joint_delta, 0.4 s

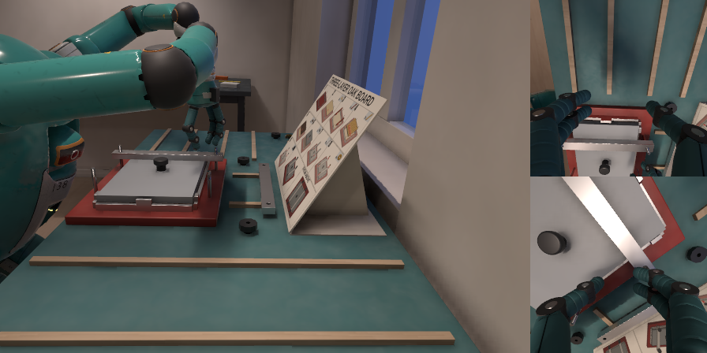R joints 122 36 -66 96 98 -98 38, 454 40 931, 1 2 -100, 64 76 2, 37, tips 0 -28 145, 12 27 147, -12 27 146. L joints 152 95 -104 124 -64 90 52, 403 271 983, 1 0 -100, 100 -8 1, 72, tips 0 45 146, 12 -44 147, -12 -44 147. Torso joints 366. Base. Camera 492 -827 1178, 12 92 -36, 99 -12 4

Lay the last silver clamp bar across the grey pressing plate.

R483519477335461501659501t500500500i500500500m500500500 L500500500500500501500501t500500500i500500500m500500500 B500500500
